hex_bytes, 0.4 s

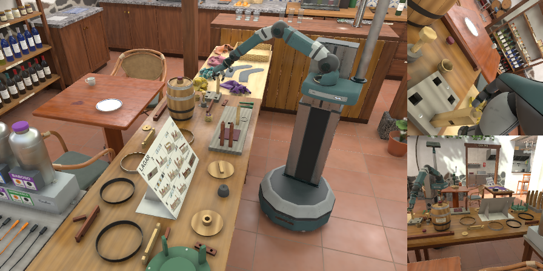R 112 905 2009, 7 96 26, -97 0 25, 25, tips 15 19 124, 15 75 125, 6 44 74. Base. Camera 1049, 0 57 82, 100 0 0

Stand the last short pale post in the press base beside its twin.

80D7FD826800800800C2C7FF8228008007E0800800800800800800800
